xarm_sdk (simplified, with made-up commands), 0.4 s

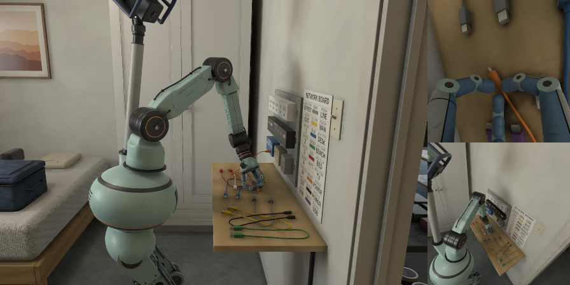R 459 23 807, 21 -51 -83, -33 77 -55, 14, tips 0 -15 133, 14 4 132, -14 7 133. Base. Camera -144 -1226 1344, 29 93 -23, 96 -30 1
arm.set_servo_cartesian([458.5, 22.8, 806.5, -146.4, -0.2, -156.9])
arm.set_gripper_position(86)
arm.move_thumb(0.0, -15.2, 132.7)
arm.move_index(13.6, 3.8, 132.0)
arm.move_middle(-14.4, 7.3, 132.6)
base.move(0.0, 0.0, 0.0)

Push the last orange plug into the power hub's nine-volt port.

arm.set_servo_cartesian([457.9, 25.3, 802.3, -146.1, 0.1, -157.1])
arm.set_gripper_position(54)
arm.move_thumb(0.0, -15.8, 132.8)
arm.move_index(11.4, 7.0, 133.0)
arm.move_middle(-6.7, 3.9, 132.6)
base.move(0.1, 0.0, 0.0)
